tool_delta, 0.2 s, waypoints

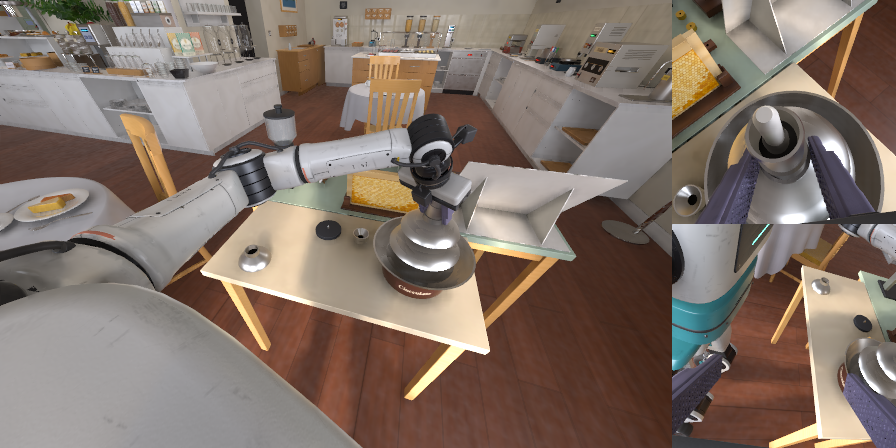R 308 163 -63, -60 67 43, 39 -22 90, 128. L 248 354 435, 41 84 36, 66 0 -75, 51. Base. Head 34 42. Camera 601, 0 67 74, 100 0 0

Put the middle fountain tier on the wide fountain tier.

R500500500 L497500506500500500490 B500500500 E500500
